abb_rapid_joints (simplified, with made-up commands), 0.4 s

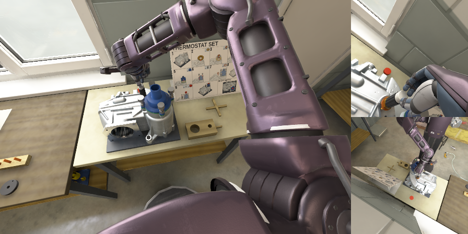R joints 113 17 -126 98 69 -64 105, 562 -38 960, 0 0 -100, 96 -29 0, 11, tips 13 26 104, 20 51 105, 5 48 105, -8 34 55, -18 33 50. Torso joints 642. Base. Head -20 57. Camera 118 -26 1350, 52 -19 -84, -34 -94 0
MoveAbsJ [113.4,16.5,-125.6,98.0,69.2,-64.4,105.4], v10, fine, tool0;
g_MoveTo 11.1;
Set_thumb [12.7,26.2,104.3];
Set_index [19.7,51.4,105.2];
Set_middle [5.5,48.4,105.5];
Set_ring [-8.5,33.7,55.5];
Set_little [-17.7,32.7,50.1];
Set_torso [641.6];
Set_base [0.0,0.0,0.0];
Set_head [-20.1,56.6];

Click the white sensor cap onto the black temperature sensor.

g_MoveTo 2.5;
Set_thumb [12.7,31.2,104.3];
Set_index [19.7,47.4,105.2];
Set_middle [5.5,46.1,105.0];
Set_ring [-8.5,34.5,55.1];
Set_little [-17.5,32.7,50.1];
